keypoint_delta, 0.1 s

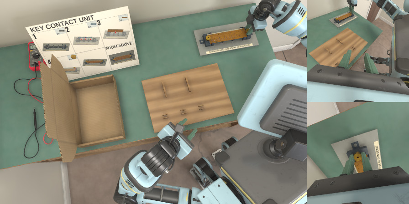R 499 1001 637, -1 100 0, 12 0 -99, 23. L 134 782 105, 57 61 55, 69 0 -72, 40. Base. Camera 1049, 1 97 24, 100 -1 0

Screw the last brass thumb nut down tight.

R500500500504499477497499522
